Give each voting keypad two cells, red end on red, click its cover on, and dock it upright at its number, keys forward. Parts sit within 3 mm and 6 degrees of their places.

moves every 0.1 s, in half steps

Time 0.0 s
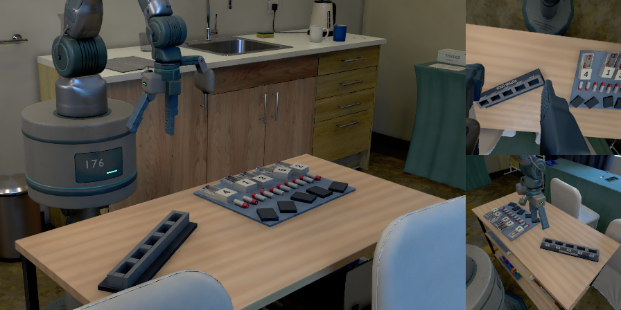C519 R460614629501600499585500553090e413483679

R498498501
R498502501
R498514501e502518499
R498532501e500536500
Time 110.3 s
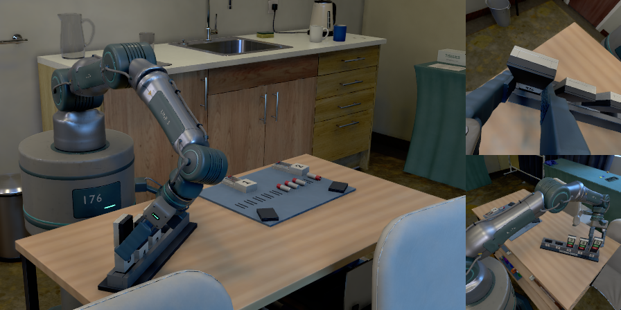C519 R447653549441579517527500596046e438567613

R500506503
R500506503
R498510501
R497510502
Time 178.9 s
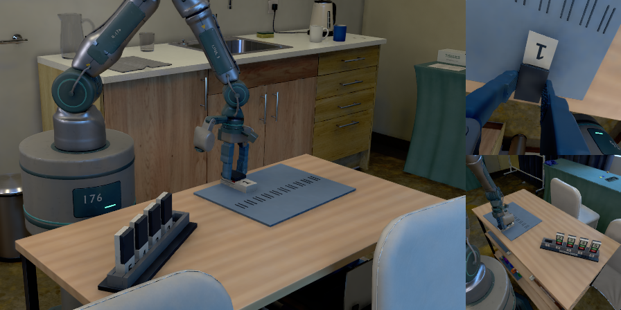C519 R500665686494600494426492433045e451521692

R498514501501500502500
R500514500
R499514498500500500500
R497514500
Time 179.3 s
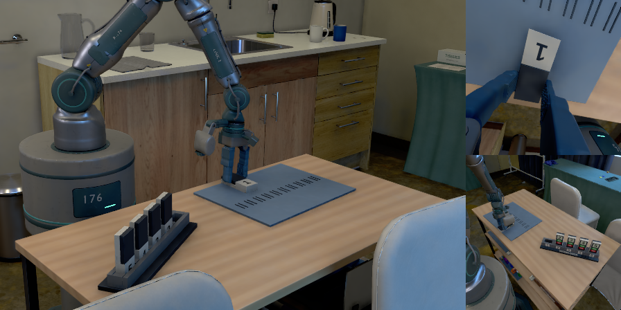C519 R500668687494600495426492433045e453523692

R497522500
hold
hold
R497510500
R497500500500500503510
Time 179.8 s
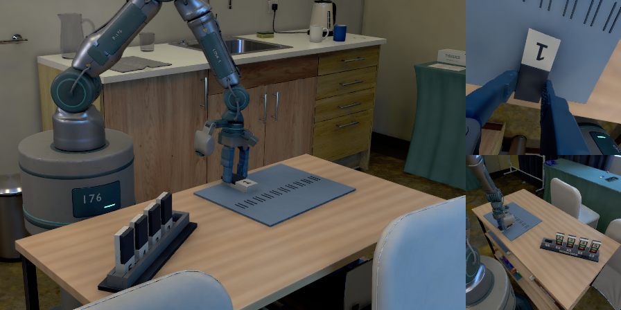C519 R500668687494600494426492433045e454523692

R497498500501500502508
R496498501500500500500
R494498499
hold
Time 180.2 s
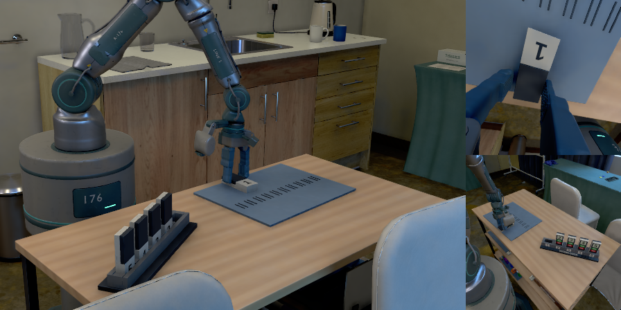C519 R500668686494600494426491433053e453523692

R496498495498500497500
R496498491493500490500
R497498490486500485500
R503498490484500482500
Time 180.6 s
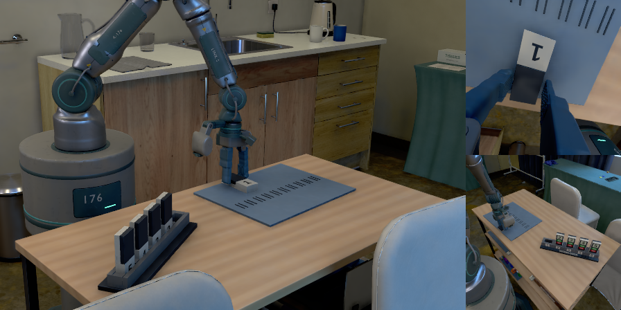C519 R500668685499599489426492433053e452522693

R505498494484498482500
R505498494487498482500
R504498495488500484500
R504498495489500486500
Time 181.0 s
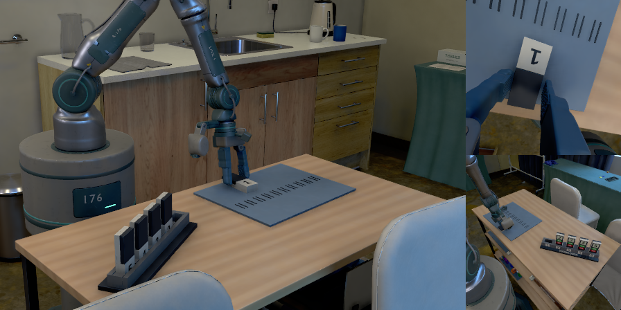C519 R501668683511597480425495434053e451521696

R502498496489500488500
R504498495489500488500
R504498495489500488500
R502498496490500487500
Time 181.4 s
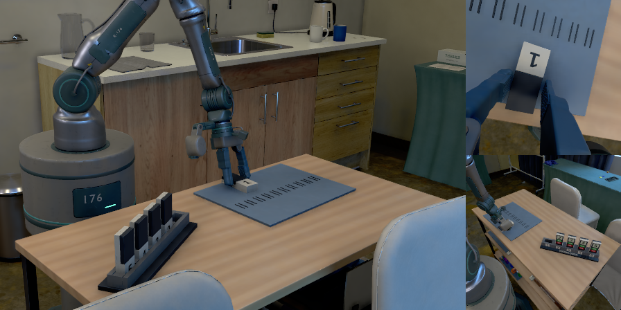C519 R502669682519594472425496434053e451521698

R502498496490500487500
R504498495489500486500
R506496495486498485500
R506496495485498484500
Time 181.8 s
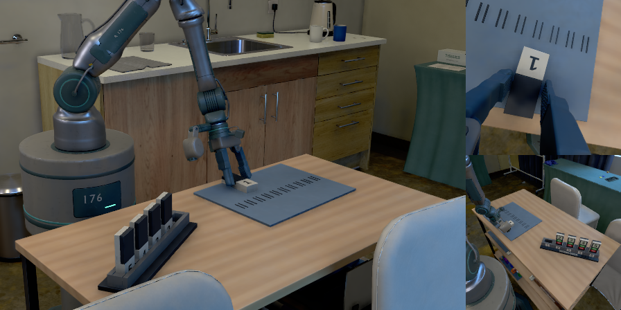C519 R503669682526590467425498434053e452522701

R505496494482500479500
R507496492481500474500
R508496491481500474500
R508496491480500477500
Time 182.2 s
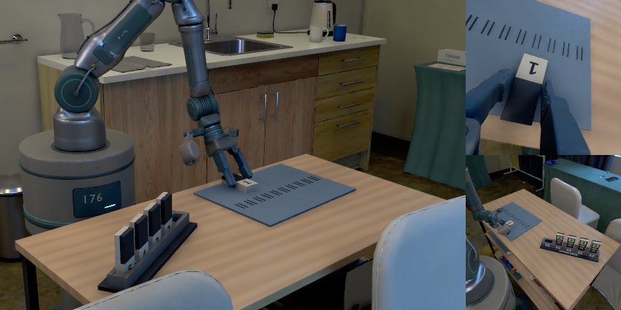C519 R505668680541579455425501434053e455525706

R505496494484500482500
R503496498489498486500
hold
hold
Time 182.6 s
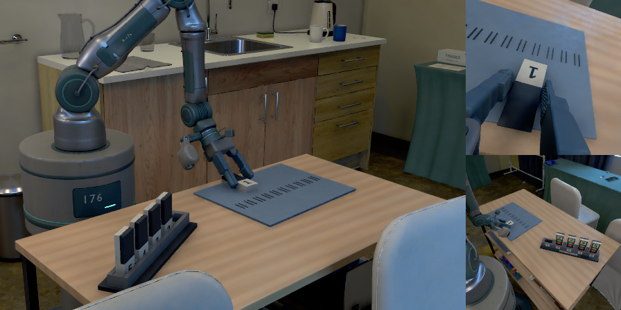C519 R506668679549571449426503433053e458529709

hold
R497498500500500500491
hold
hold
hold
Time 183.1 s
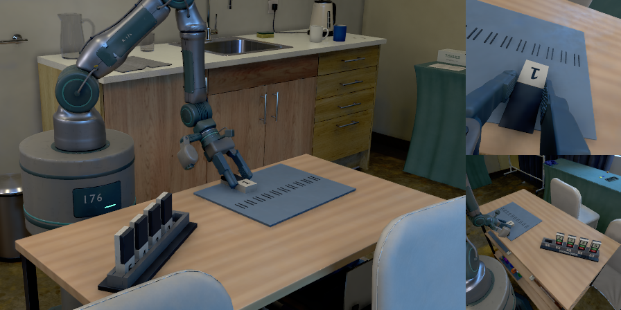C519 R506668679549571449426503433046e458529709

hold
hold
R494488495501510494500
R491474484505524486500
R483452468510544470500
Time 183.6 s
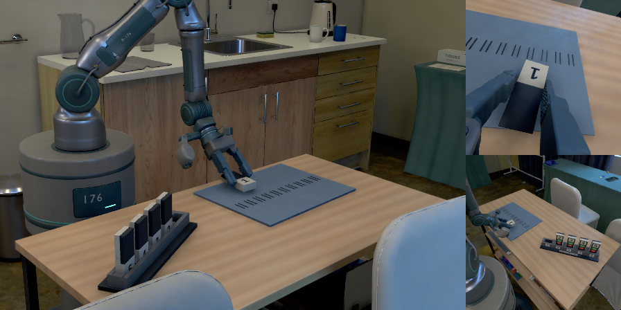C519 R505665677547569445419510442046e457528709

R478434454513560458500
R473426448516568451500
R473428448516570448500
R472444446513572448500
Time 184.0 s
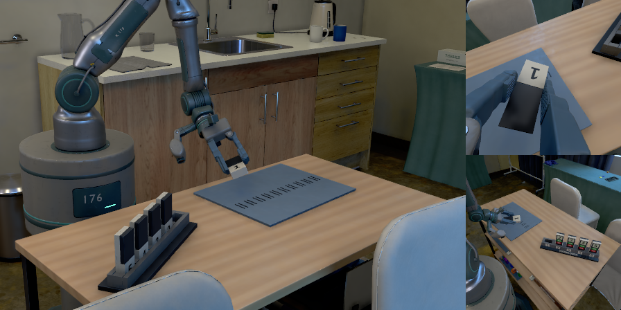C519 R501653667541561433410540482046e450521707

R472464446512572449500
R473482448508570451500
R470492447507570452500
R469496448504572452500
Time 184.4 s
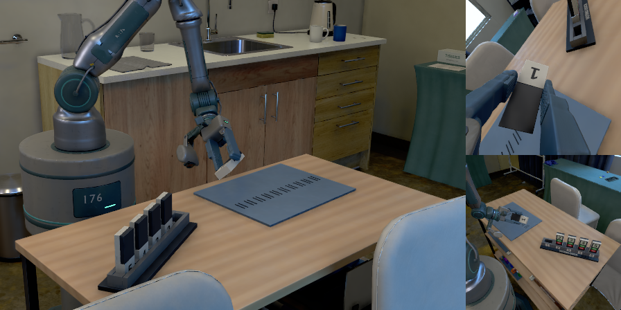C519 R495648656524555420433569528046e451522704

R469494448502572449500
R468494451498574447500
R468496451496574448500
R468496451493576448500
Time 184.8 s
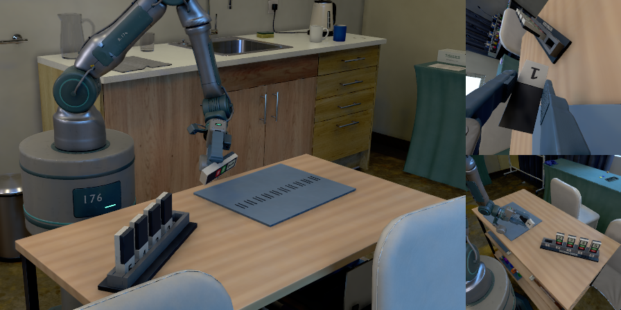C519 R488648644495551414493586551046e457526699

R468496451489576448500
R468496454485578446500
R468498454483578448500
R468496454480580447500
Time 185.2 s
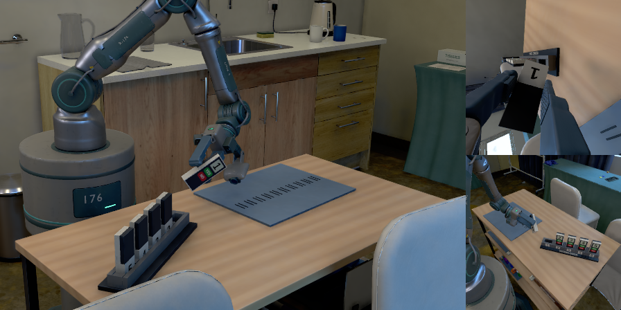C519 R482648634465550421550581529046e461530690

R468498454477582450500
R469498458475582454500
R469498458474584455500
R469498458470586457500
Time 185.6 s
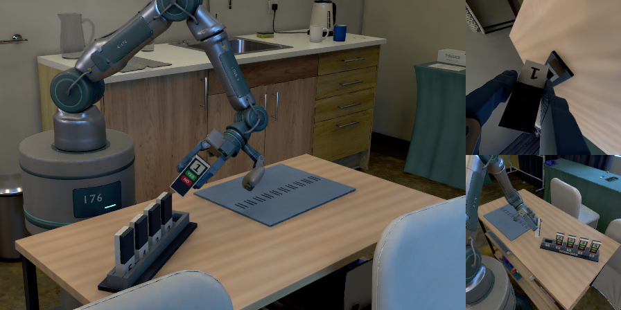C519 R476648625440554441577559475046e463534678

R469498458470586460500
R473500460471586464500
R473498460470588467500
R474500459470590473500
